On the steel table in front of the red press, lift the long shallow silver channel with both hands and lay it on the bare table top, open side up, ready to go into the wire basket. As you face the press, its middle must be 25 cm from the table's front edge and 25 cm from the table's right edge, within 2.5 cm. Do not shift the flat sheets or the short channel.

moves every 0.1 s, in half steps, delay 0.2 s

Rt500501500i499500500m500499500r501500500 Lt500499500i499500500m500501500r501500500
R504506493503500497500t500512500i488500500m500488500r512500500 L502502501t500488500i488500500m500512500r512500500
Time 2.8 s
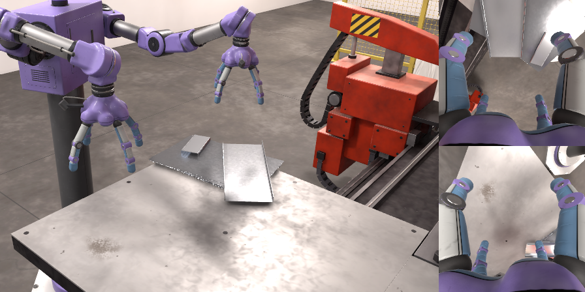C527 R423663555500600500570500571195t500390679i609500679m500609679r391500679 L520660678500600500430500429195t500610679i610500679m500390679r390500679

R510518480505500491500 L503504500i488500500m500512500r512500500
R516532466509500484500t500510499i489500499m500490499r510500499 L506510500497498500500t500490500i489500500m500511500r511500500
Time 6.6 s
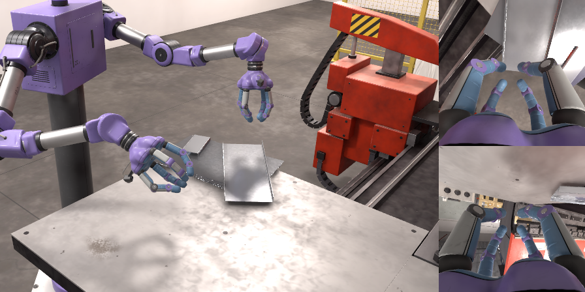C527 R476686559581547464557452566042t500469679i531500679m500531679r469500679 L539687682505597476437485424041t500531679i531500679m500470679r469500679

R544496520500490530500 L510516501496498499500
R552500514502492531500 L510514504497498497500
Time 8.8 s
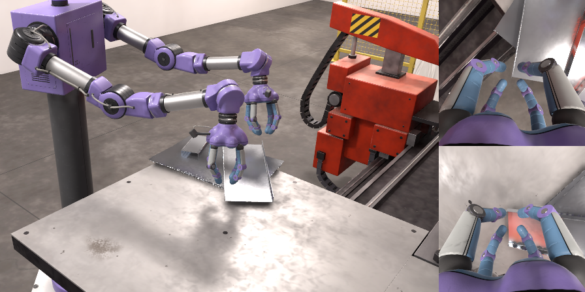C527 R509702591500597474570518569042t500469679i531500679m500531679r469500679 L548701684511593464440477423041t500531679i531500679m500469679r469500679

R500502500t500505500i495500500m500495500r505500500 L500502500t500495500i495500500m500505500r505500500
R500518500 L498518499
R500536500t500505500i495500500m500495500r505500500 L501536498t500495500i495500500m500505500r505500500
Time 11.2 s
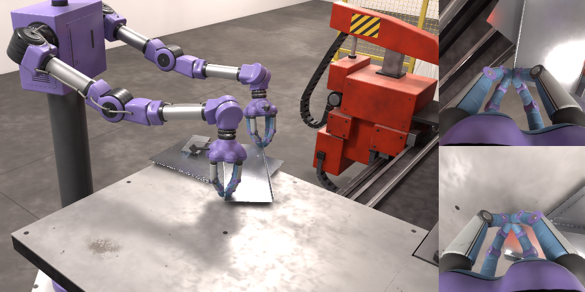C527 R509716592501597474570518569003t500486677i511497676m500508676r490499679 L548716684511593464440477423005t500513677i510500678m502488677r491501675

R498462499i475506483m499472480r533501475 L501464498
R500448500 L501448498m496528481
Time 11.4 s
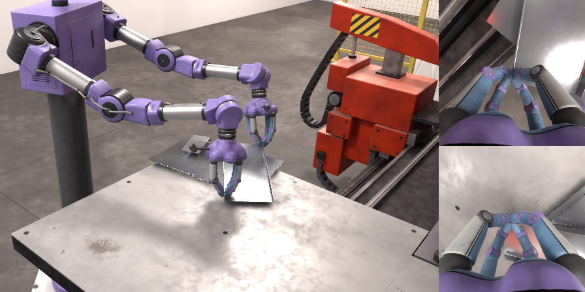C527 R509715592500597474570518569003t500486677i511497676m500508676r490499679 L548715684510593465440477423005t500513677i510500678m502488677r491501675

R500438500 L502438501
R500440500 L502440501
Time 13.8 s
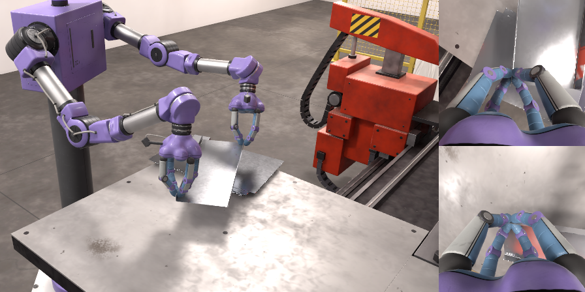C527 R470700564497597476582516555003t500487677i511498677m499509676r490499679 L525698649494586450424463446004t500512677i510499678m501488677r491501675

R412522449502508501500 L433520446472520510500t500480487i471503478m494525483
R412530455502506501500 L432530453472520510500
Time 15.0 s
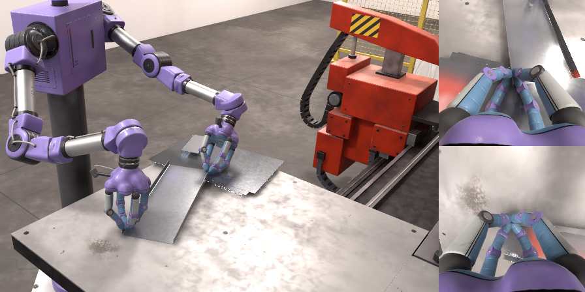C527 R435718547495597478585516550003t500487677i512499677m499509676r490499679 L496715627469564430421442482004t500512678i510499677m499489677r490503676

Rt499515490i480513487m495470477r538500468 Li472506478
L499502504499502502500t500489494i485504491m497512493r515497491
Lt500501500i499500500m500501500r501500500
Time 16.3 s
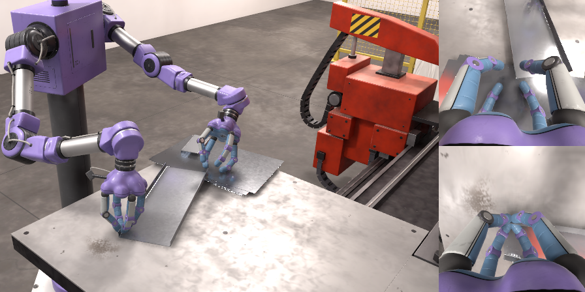C527 R432718543495597478585516550002t500487677i512499677m499509676r490499679 L499708629468564430421442482065t500537679i537500679m500452677r460500678

R449498428500498500500 L537452540m500512501
R447498427 L537458546
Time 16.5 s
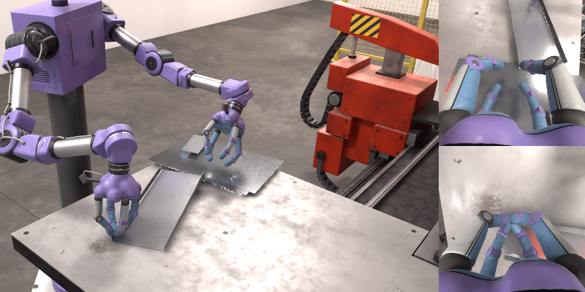C527 R429718538495597478585516550002t500487677i512499677m499509676r490499679 L502703631469564430421442482067t500537679i537500679m499450678r460500679

R446498426t499515490i478512484m502470477r534498473 L533462545
R446498426t499515490i477511484m502469476r532500475 L527472542
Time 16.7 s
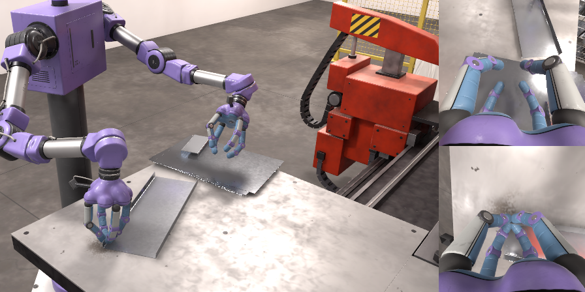C527 R422719529495597478585516551002t500487677i512499677m499509676r490500679 L507697637469564430421442482058t500538679i537500679m500460679r462500678

R450498429t499515491i478512485m501469477r534498474 L521480534
R458498442 L514486526
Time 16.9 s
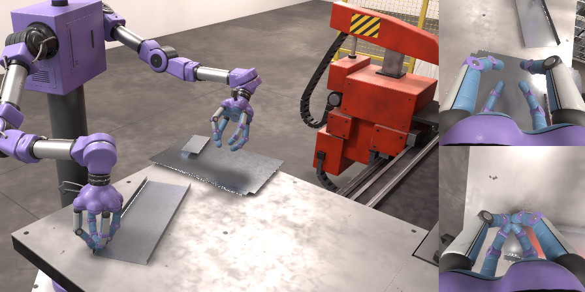C527 R417719521495597478585516551002t500487677i512499677m499509676r490500679 L510693642469564430421442482056t500538679i537500679m500462679r462500678

R466498454499498502500 L508492518
R474498466 L503496508
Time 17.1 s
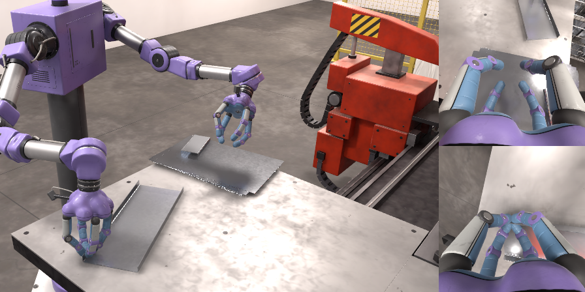C527 R412719514495597478585516551002t500487677i512499677m499509676r490500679 L512691645469564430421442482056t500538679i537500679m500462679r462500678

R484498478
R492498491
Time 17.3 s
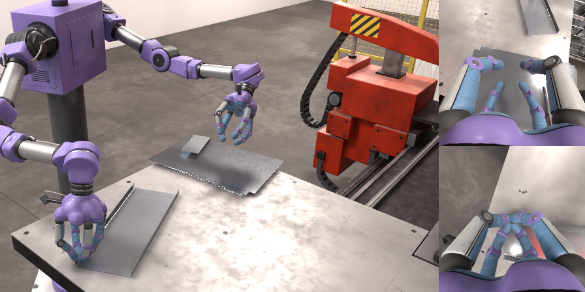C527 R409719510495597478584516551002t500487677i512499677m499509676r490500679 L513691647468564430421442483056t500538679i537500679m500462679r462500678

R497498497t499515491m501469476r534498473
hold
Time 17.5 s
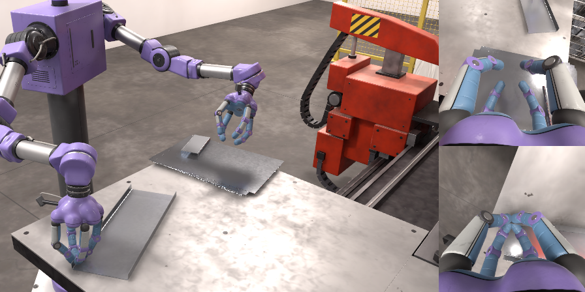C527 R407719508495597478584516551002t500487677i512499677m499509676r490499679 L513690647468564430421441483056t500538679i537500679m500462679r462500678

hold
R500500500t499508495i489504493m500483489r519499488
R500498500501500498500t500500499i499500500m500499500r501500500
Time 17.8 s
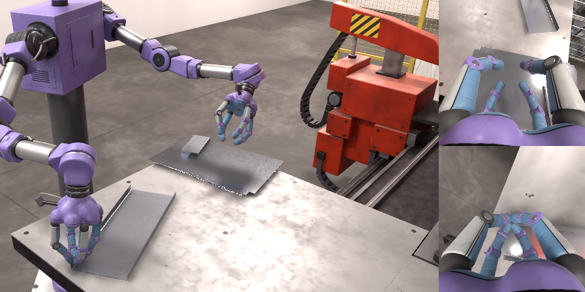C527 R407719508495597478584516551002t500487677i512499677m499509676r490500679 L513690647468564430421441483056t500538679i537500679m500462679r462500678

R500496500t500498500i502500500m500502500r498500500
R500496500t500497500i504501500m500504500r496500500
R500494500t500490500i511501500m501512500r486500500
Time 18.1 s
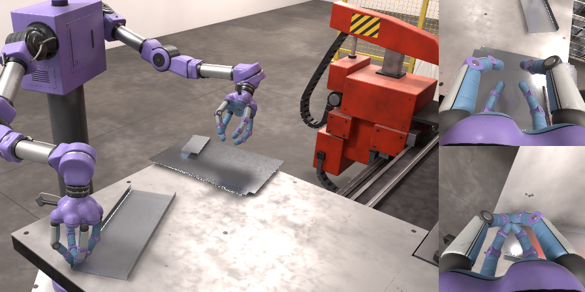C527 R407718508495597478584516551004t500486678i512498677m499509677r489499679 L513690647468564430421441483056t500538679i537500679m500462679r462500678

R500488500t500483500i521502500m501523500r479500501
R500478500t500485501i517501501m501520501r484500499
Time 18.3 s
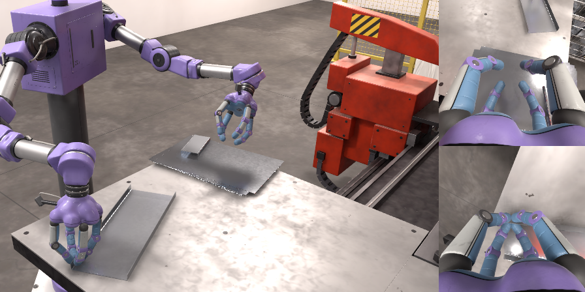C527 R407718508495597478584516551009t500484678i514498678m499512677r486499680 L513690647468564430421441483056t500538679i537500679m500462679r462500678

R500466500t500492501i509501501m500511502
R500448500t500498501
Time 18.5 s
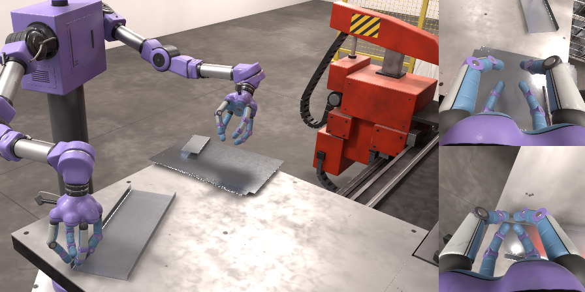C527 R407717508495597478584516551027t500475678i523499677m500522677r476499680 L513690647468564430421441483056t500538679i537500679m500462679r462500678

R500432500m500500501
R500426500
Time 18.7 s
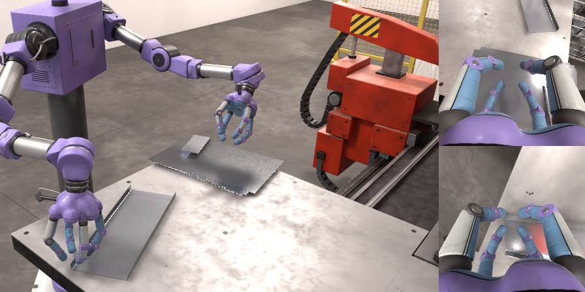C527 R407713508495597478584516551046t500467679i532500678m500532678r469499679 L513690647468564430421441483056t500538679i537500679m500462679r462500678

R500426500
R500436500
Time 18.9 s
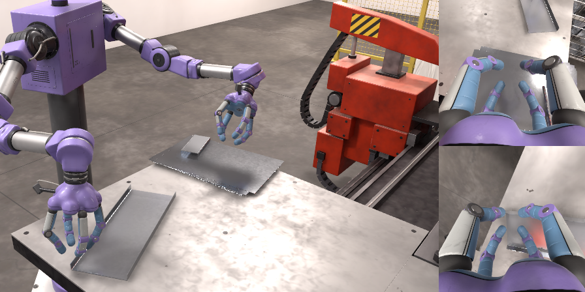C527 R407706508495597478584516551046t500467679i532500678m500533679r468499678 L513690647468564430421441483056t500538679i537500679m500462679r462500678

R500446500
R500462500
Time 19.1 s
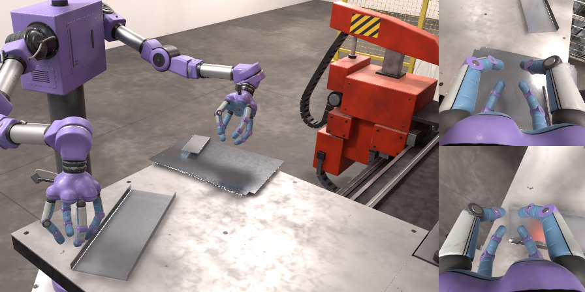C527 R407698508496597478584516551046t500467679i532500678m500533679r468499678 L513690647468564430421441483056t500538679i537500679m500462679r462500678

R500472500
R500486500
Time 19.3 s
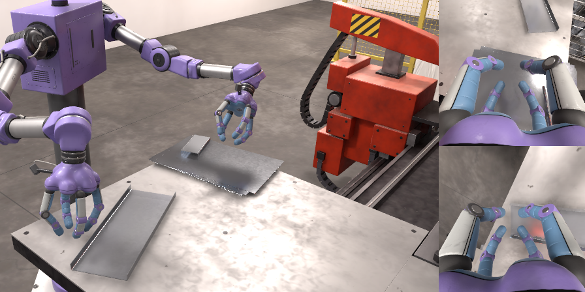C527 R407692508495597478584516551046t500467679i532500678m500533679r468499678 L513690647468564430421441483056t500538679i537500679m500462679r462500678

hold
hold
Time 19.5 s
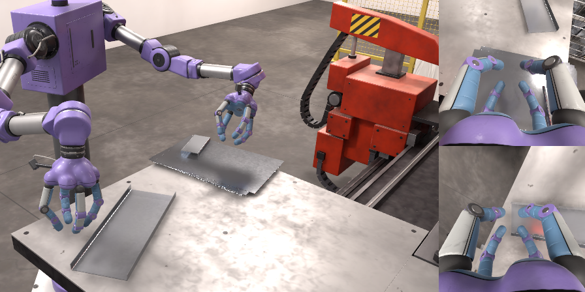C527 R407689508495597478584515551046t500467679i532500678m500533679r468499678 L513690647468564430421441483056t500538679i537500679m500462679r462500678

hold
hold
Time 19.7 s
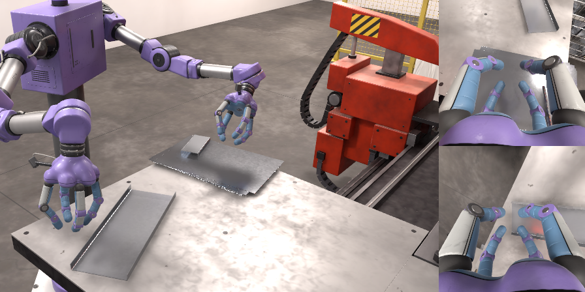C527 R407689508495597478584516551046t500467679i532500678m500533679r468499678 L513690647468564430421441483056t500538679i537500679m500462679r462500678

hold
hold
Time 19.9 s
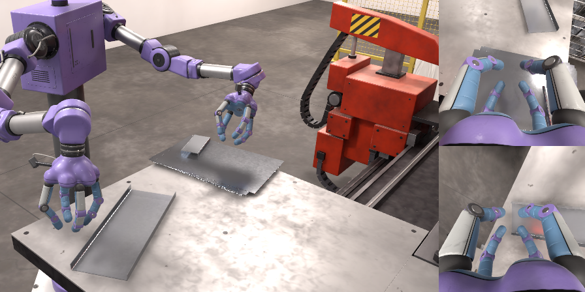C527 R407689508495597478584516551046t500467679i532500678m500533679r468499678 L513690647468564430421441483056t500538679i537500679m500462679r462500678

hold
hold
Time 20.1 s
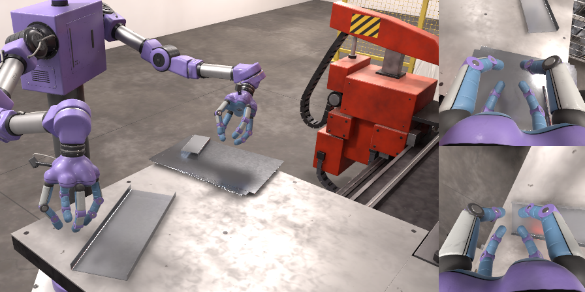C527 R407689508495597478584516551046t500467679i532500678m500533679r468499678 L513690647468564430421441483056t500538679i537500679m500462679r462500678

hold
hold
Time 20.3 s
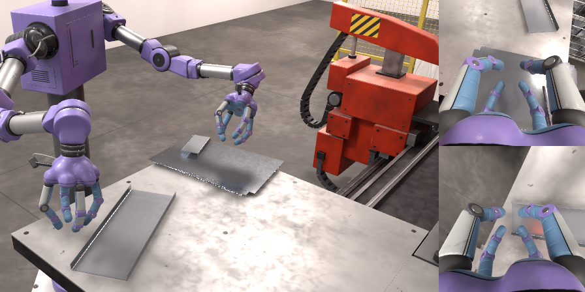C527 R407689508495597478584516551046t500467679i532500678m500533679r468499678 L513690647468564430421441483056t500538679i537500679m500462679r462500678

done
